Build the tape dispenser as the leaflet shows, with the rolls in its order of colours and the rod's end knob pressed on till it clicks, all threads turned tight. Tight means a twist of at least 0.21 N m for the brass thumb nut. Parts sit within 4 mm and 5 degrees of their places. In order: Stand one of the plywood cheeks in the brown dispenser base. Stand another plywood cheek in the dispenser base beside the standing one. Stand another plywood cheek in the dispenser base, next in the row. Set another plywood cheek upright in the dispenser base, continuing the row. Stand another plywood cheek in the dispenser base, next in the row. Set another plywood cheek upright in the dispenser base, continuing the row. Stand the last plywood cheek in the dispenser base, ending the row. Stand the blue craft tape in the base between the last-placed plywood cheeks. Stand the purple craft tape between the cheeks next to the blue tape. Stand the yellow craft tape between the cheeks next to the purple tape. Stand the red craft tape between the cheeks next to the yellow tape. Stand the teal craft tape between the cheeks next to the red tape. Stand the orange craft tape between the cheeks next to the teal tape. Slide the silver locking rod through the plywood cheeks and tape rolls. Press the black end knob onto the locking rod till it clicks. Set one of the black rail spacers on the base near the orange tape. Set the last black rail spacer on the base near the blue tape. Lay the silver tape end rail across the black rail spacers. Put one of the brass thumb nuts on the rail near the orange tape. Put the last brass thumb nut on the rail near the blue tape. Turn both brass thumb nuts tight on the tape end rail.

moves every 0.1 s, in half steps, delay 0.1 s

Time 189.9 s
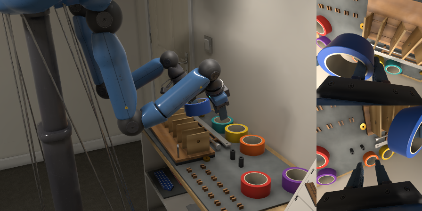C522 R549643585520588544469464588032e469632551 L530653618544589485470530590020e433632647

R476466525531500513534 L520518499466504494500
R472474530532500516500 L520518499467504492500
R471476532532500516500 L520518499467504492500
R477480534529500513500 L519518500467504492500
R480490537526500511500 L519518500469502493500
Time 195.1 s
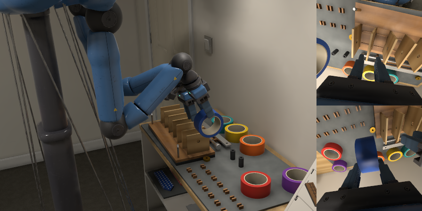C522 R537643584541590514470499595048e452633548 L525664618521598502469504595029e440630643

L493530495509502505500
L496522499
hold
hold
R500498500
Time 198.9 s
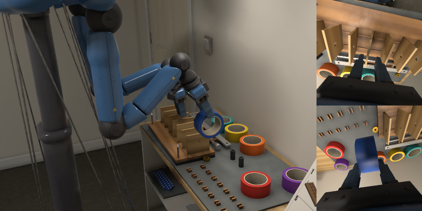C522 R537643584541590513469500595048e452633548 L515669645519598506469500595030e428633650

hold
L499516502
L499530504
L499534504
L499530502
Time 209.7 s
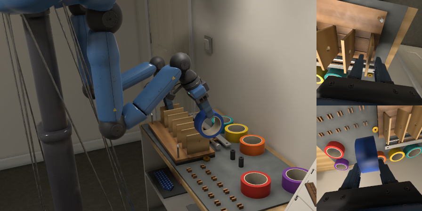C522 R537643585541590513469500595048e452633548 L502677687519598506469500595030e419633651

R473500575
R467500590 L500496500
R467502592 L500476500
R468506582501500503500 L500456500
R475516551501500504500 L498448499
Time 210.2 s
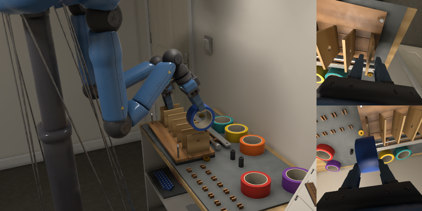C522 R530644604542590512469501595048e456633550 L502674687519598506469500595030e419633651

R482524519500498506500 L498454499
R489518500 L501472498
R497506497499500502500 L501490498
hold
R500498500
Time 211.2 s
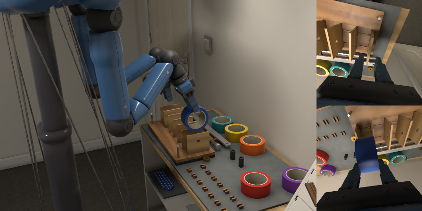C522 R526648611538592512469500595048e457633552 L501665687519598506469500595030e421633652

R501510498499502502500
R501510498497502503500
R500508500
R500504500
hold
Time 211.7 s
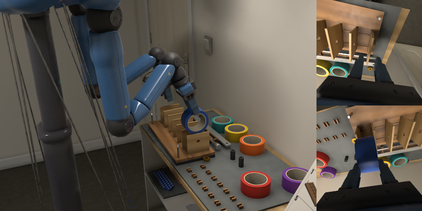C522 R527651611536593510470501595048e458633552 L502665687519598506469500595030e421633652

hold
R500502500
R502520501498500506500
R502542501497500509500
R504554501498500510500
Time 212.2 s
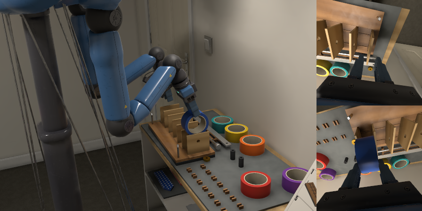C522 R527655611534594509470502595048e458633552 L501665687519598506469500595030e421633652

R504558501499500508500
R501550498498500506500
R499538497
R498530499
R500526500
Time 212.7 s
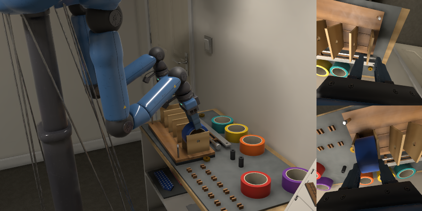C522 R527669611528596508470501595048e457633551 L502665687519598506469500595030e421633652

R500514500
hold
hold
R500500500500500500510
R500500500500500500504
R498484499
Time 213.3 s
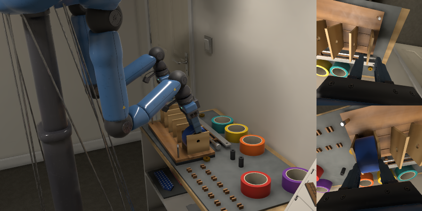C522 R528671611528596508470501595048e456633550 L502665687519598506469500595030e421633652

R498460499
R508452495
R522462480501502498500
R541482462
R561504443499504496500
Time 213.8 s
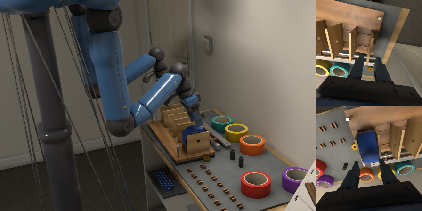C522 R531662608529595508471501596052e458633552 L501665687519598506469500595030e421633652

R574516431500506494480
R579520429502506494500
R579520429502504494500
R579520429500504494500
R579522429500506494500
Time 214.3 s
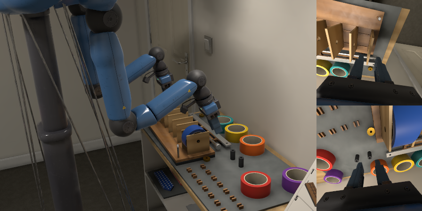C522 R551667589534594508475501597032e462633552 L501665687519598506469500595030e421633652

R579522429500506494500
R580520427500506494500
R582520427500506494500
R580520427500506494500
R579520429502504494500
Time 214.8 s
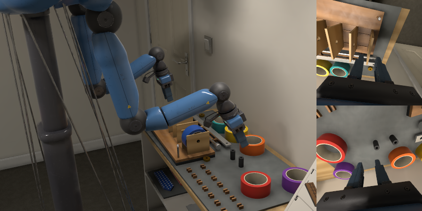C522 R571672572538592507479501598032e471632552 L501665687519598506469500595030e421633652

R579520429502504494500
R579520429500506494500
R579520429500506494500
R579520429500506494500
R579520429500506494500
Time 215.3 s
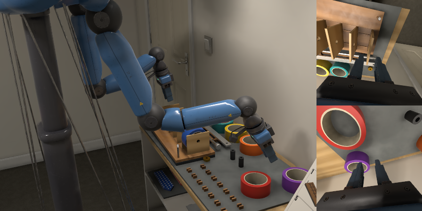C522 R594678550543590507484500599032e491626548 L501665687519598506469500595030e421633652

R579520429500504494500
R570518436502504494500
R554512451501504496500
R534506470
R513502488
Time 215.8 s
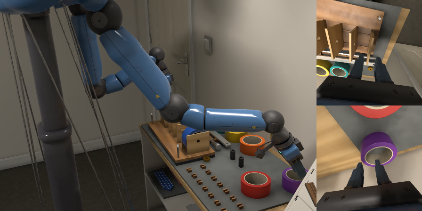C522 R612683533547588506488500599032e508616541 L502665686519598506469500595030e421633652

R501500498
hold
hold
hold
hold
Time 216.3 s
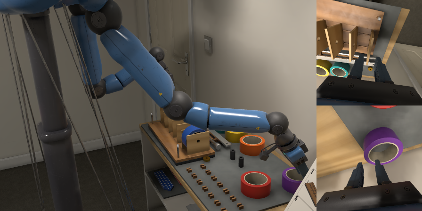C522 R613683533547588505488500599032e508616541 L501665687519598506469500595030e421633652

R502502501
hold
hold
hold
R500522500
R500544500
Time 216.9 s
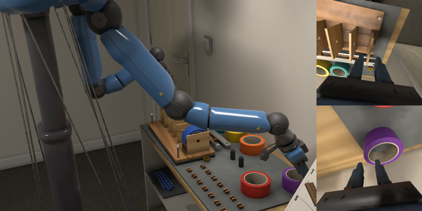C522 R613684533547588505488500599032e508616541 L501665687519598506469500595030e421633652

R500552500
R502544501
R500526500
hold
hold
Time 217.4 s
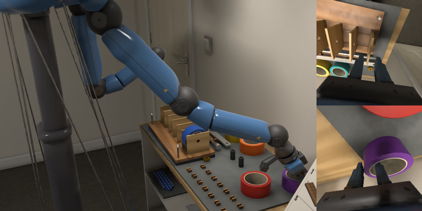C522 R614695533547588506488500599032e513612540 L502665687519598506469500595030e421633652

R498498499500502500468
hold
hold
hold
hold
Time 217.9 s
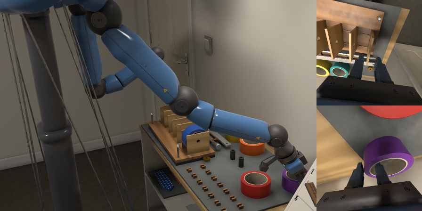C522 R614694533547588505489500599021e513612541 L501665687519598506469500595030e421633652

hold
R499496502
R497474501
R496450505
R482442521506498500500
R459446543513496500500
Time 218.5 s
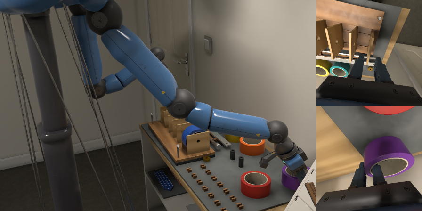C522 R613688534547588506489500599020e507617542 L502665686519598506469500595030e421633652

R441458562518496502500
R430468575521494506500
R428474582523494506500
R426474582524494504500 L501498496500500500536
R426474582524494504500 L509488482492500497500
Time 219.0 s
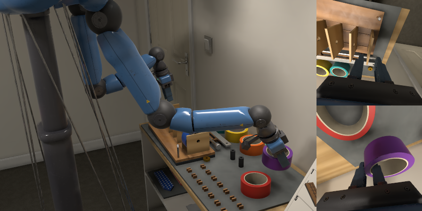C522 R596678552544587523485482597020e489627546 L501665686519598506469500595030e421633652

R426474582524494504500 L518476462484500492500
R426474582523494506500 L531462437476500489500
R426474582523494506500 L538452418469498487500
R426474582524494504500 L543446411466498483500
R426474582524494504500 L543446409464498483500
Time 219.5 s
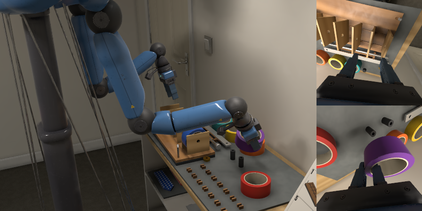C522 R575671574538582543481461590020e472632549 L509656671528595487469522593066e425633653

R426472582524494504500 L543444409464498483500
R426472582526494505500 L545444410464498483500
R425472579525494507500 L545442410464498483500
R426472580523494506500 L543444411464498483500
R426470580524494504500 L543450416466500483500
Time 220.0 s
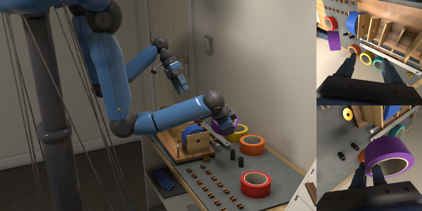C522 R557664593532573560479444580020e459633550 L520643649541583461473552581066e428633653

R430472575524494504500 L541464423471500487500
R444478561519494505500 L537490439480500491500
R462484541514496503500 L530514458
R482492521 L519516477496498499500
R495498507
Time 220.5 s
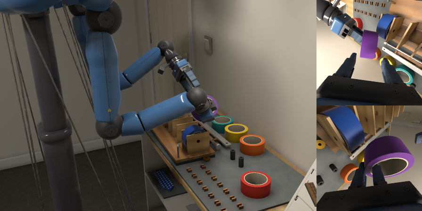C522 R540657611527563573478430568020e448633547 L530637630548568445478570568066e431632652

L500502500
hold
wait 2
R498498499
hold
R500498500502500501500
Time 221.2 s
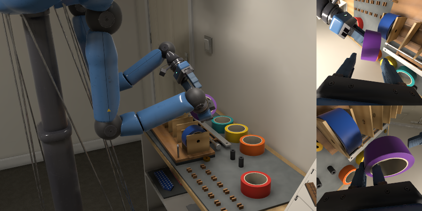C522 R540657612527562573478430568020e448633547 L531638630549568445478571567066e431632652

hold
hold
hold
L508510490
L515520482
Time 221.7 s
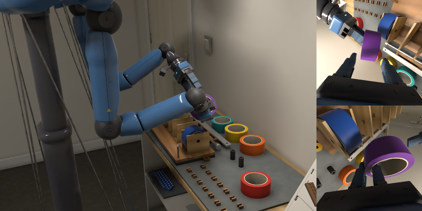C522 R540657612526562574478429567020e448633547 L532639629549568445478571567066e431632652

L516524478
L515522482
L509512488
hold
hold
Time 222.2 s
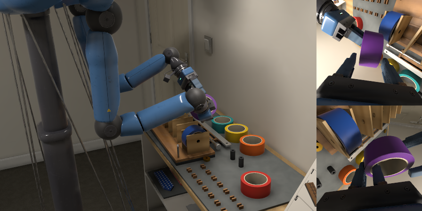C522 R540657612526562574478429567020e448633547 L535643625549568445478571567066e432632652

L499498502500500500460
L499498502500500500460
L500500500500500500460
hold
R498498499 L498500499500500500460
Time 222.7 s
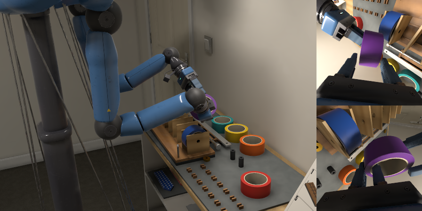C522 R540657612526562574478429567020e448633547 L535643626549568445478571567055e432632652

L498498499500500500460
R500498500500500500512 L500498500500500500490
L500500500500500500490
L500500500500500500490
hold
hold
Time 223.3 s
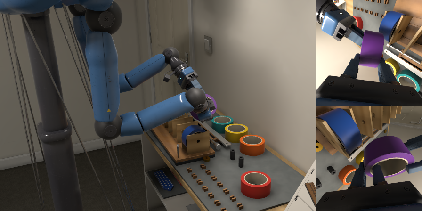C522 R540657612526562574478429567032e448633547 L535643625549568445478571567048e432632652

hold
R499496497
R504482484
R510468467 L498498499502500501500
R513466458494500500500 L494498500510500502500
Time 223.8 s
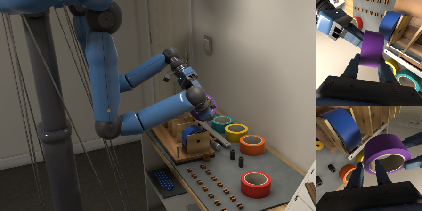C522 R541655609526562574478429567032e449633548 L535643625549568445478570567048e432632652

R515472459487498500500 L490500498521498501500
R514488462479496499500 L486500497528498504500
R512502466471496498500 L484500498532498505500
R512510468467496499500 L483500500535498504500
R512510468467494499500 L483500500535498504500
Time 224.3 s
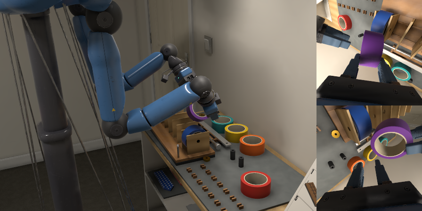C522 R545651598525576560475446580032e456633549 L531644625547582467474548584048e432632650

R512510468467494499500 L483498500535498504500
R512508468467496499500 L483496500537498505500
R510508472471496498500 L481496500537498505500
R507506481479496499500 L482496498534498506500
R502504490 L482500498532498505500
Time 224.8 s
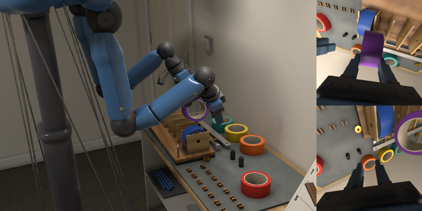C522 R548654590524589538471469591032e462633551 L526643625543590498471516594048e435632646

L482504498530498506500
L480516497519498507500
R500498500 L480526497508500507500
L487520500502500505500
hold
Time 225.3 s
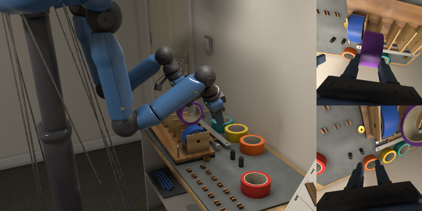C522 R548654590524590537471470591032e462633551 L522648625538592513469500595048e434632644

hold
hold
L501500498
L501504498
L500508500499500502500
L500510500
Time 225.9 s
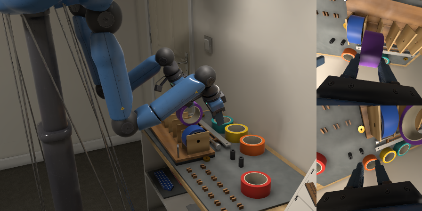C522 R548654590524590537471470591032e462633551 L522648624538592513469500595048e434632644

L500510500499500502500
L500510500499500504500
L500508500
L500502500
hold
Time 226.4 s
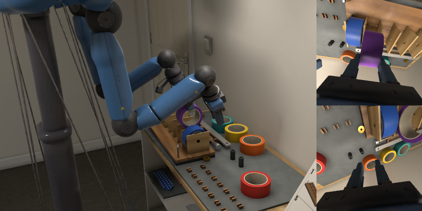C522 R548654590524590537471470591032e462633551 L522651625535593512469500595048e434632644

hold
L502520501497500503500
L504542501495500509500
L503556503495500509500
L501558503494500506500
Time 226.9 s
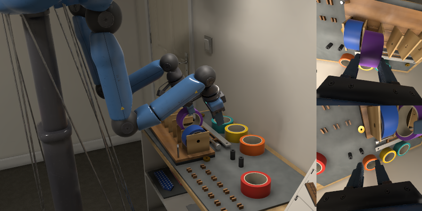C522 R548654590524590537471470591032e462633551 L523658625532594509469501595048e434632645

L499550502494500504500
L498538499
L498532499
L498526499
L500514500
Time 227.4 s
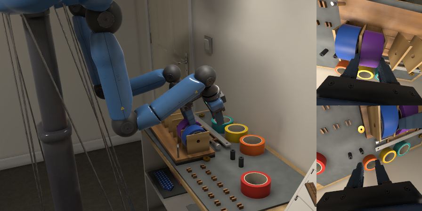C522 R548654590524590537471470591032e462633551 L523671625529595506469503595048e432632646

hold
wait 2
L500500500500500500510
L500500500500500500504
R502502505498502499500 L498490499
R509512516496506501500 L498466499
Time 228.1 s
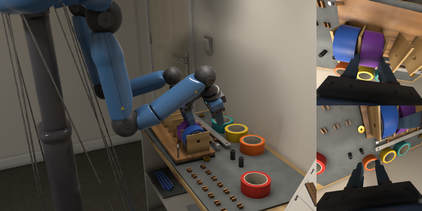C522 R548654590524590537471470591032e462633551 L523671625529595506469503595048e432632646

R518522532492512504500 L502446507498500499500
R530534551490518505500 L504448525494500498500
R536544564487524506500 L506458549489500496500
R539546569487526506500 L507470575484500492500
R540546572487526506500 L509476593481498489500
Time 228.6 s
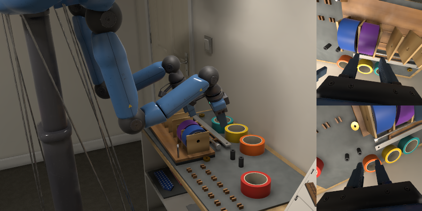C522 R554661600525593526484477596032e469632555 L524660630531595502469508595052e433632647

R540546572485526505500 L511478598479498488500
R539546569485526505500 L508480588481500489500
R539546569487526506500 L508484567486500491500
R539546567487526506500 L507490541491498495500
R536544564487526506500 L502494518
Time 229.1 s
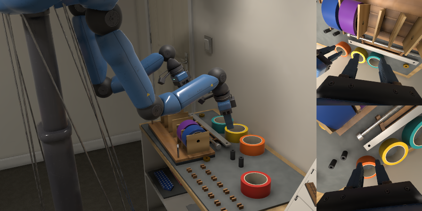C522 R566676622523597506512491599032e489623574 L526654655541590485471529591052e430632653

R533538557489522507500 L501498504
R523526542492516504500
R514516526495510502500
R506506513
R501500503
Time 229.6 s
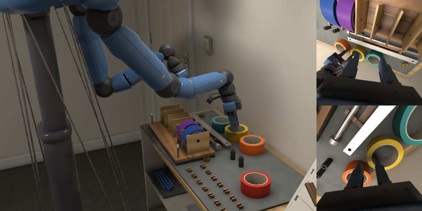C522 R573684633519598494528501596032e500612587 L527654656541590484470530591052e430632653

hold
hold
R501522498
R501544498
R500550500 L500500500
